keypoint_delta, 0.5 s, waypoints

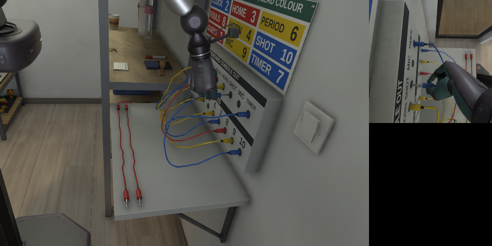R 144 332 764, 45 71 54, -4 62 -78, 1, tips 11 35 124, 16 57 125, 7 45 63, -11 43 55, -22 42 50. Base. Camera 607, 7 51 86, 99 -13 0

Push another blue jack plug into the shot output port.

R510500503502502495502497502t503514495i502486494m500500500r500500500l500500499 B500500500
